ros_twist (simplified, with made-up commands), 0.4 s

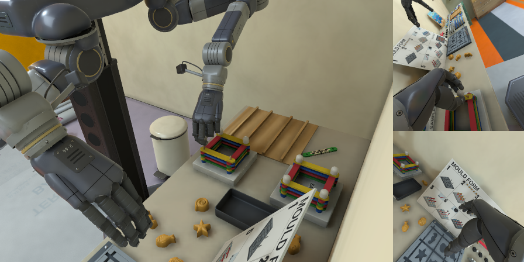R 371 -473 1053, 0 0 -100, 100 0 0, 96, tips 15 -12 123, 21 106 124, 4 106 125, -13 107 122, -28 104 102. L 335 -70 901, 0 0 -100, -12 99 0, 13, tips 15 -33 125, 24 -60 125, 6 -62 125, -10 -41 64, -21 -39 58. Base. Camera 629 -660 1397, -38 72 -58, 90 43 -7

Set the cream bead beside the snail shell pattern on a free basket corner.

right_twist: {linear: {x: 0.000, y: 0.000, z: 0.000}, angular: {x: 0.00, y: 0.00, z: 0.00}}
right_gripper: {position: 0.096}
right_thumb: {thumb_x: 0.000, thumb_y: 0.000, thumb_z: 0.000}
right_index: {index_x: 0.000, index_y: 0.000, index_z: 0.000}
right_middle: {middle_x: 0.000, middle_y: 0.000, middle_z: 0.000}
right_ring: {ring_x: 0.000, ring_y: 0.000, ring_z: 0.000}
right_little: {little_x: 0.000, little_y: 0.000, little_z: 0.000}
left_twist: {linear: {x: -0.012, y: 0.009, z: -0.036}, angular: {x: 0.00, y: 0.00, z: 0.00}}
left_gripper: {position: 0.011}
left_thumb: {thumb_x: 0.000, thumb_y: 0.000, thumb_z: 0.000}
left_index: {index_x: 0.000, index_y: 0.000, index_z: 0.000}
left_middle: {middle_x: 0.000, middle_y: 0.000, middle_z: 0.000}
left_ring: {ring_x: 0.000, ring_y: 0.000, ring_z: 0.000}
left_little: {little_x: 0.000, little_y: 0.000, little_z: 0.000}
cmd_vel: {linear: {x: 0.000, y: 0.000}, angular: {z: 0.000}}
